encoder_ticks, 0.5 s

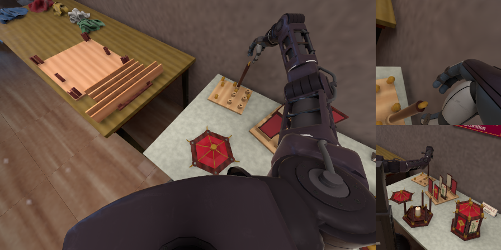R joints 66 48 -37 49 57 -67 -4, 625 -454 234, 0 0 -100, 99 -13 0, 42, tips 13 12 104, 20 66 106, 5 66 105, -8 34 55, -18 33 50. Torso joints 686. Base. Camera 114 -17 628, 46 -10 -88, -21 -98 0
2797,2600,1622,2611,2700,1289,2008,42,13,12,104,20,66,106,5,66,105,-8,34,55,-18,33,50,686,0,0,2048

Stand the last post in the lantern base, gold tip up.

2765,2590,1626,2596,2701,1328,2001,31,13,17,104,20,60,106,5,61,105,-8,34,55,-18,33,50,687,0,0,2048
